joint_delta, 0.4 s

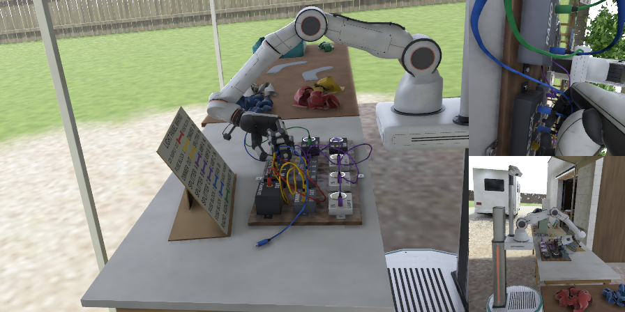R joints -1 63 70 -28 137 78, 516 146 70, -34 76 -55, -91 -41 0, 1, tips 25 51 154, 25 84 156, 9 62 106, -14 57 94, -30 56 85. Torso joints 586. Base. Camera 337 1661 687, 20 -91 -36, -98 -17 -11

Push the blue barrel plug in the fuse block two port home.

R500501499499501499499t500506497i502492497m500500497r500500498l500500498 B500500500
